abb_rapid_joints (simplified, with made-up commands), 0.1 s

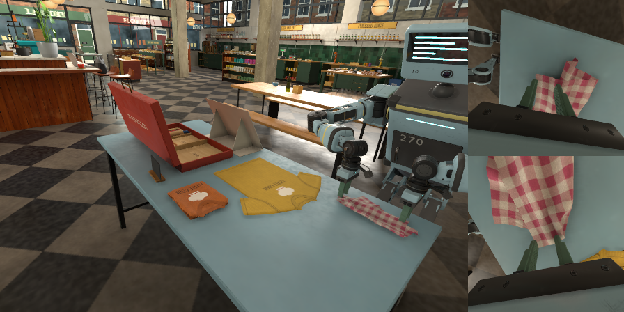R joints 104 34 -86 101 76 -88 -23, 503 -141 25, 1 0 -100, 100 0 1, 33. L joints 111 27 -95 104 -101 83 -12, 472 88 27, 1 0 -100, 100 1 1, 33. Torso joints 361. Base. Camera 1462 234 588, -59 -69 -41, -77 64 4
T_ROB_R: MoveAbsJ [104.2,33.8,-85.8,101.0,75.6,-87.5,-23.2], v10, fine, tool0;
T_ROB_R: g_MoveTo 32.8;
T_ROB_L: MoveAbsJ [111.2,27.4,-95.5,104.1,-100.7,82.8,-11.6], v10, fine, tool0;
T_ROB_L: g_MoveTo 33.3;
Set_torso [361.0];
Set_base [0.0,0.0,0.0];

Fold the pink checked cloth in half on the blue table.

T_ROB_R: MoveAbsJ [104.1,33.9,-85.9,101.1,75.5,-87.5,-23.2], v20, fine, tool0;
T_ROB_L: MoveAbsJ [111.0,27.4,-95.6,104.0,-100.9,82.7,-11.6], v20, fine, tool0;
